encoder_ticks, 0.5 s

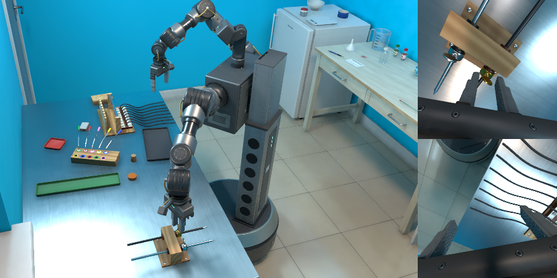R joints 137 -12 -121 93 -45 44 -160, 453 62 940, 0 0 -100, 0 100 0, 110. L joints 28 129 -118 66 -10 57 -47, -127 836 881, 0 0 -100, 93 -36 0, 29. Torso joints 560. Base. Camera -691 1789 2009, 36 -74 -56, -88 -47 5
3608,1914,675,3104,1538,2547,227,110,2370,3516,706,2802,1930,2698,1514,29,560,0,0,2048

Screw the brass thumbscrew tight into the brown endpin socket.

3608,1914,675,3105,1538,2546,227,110,2446,3519,799,2765,1651,2676,2004,29,560,0,0,2048
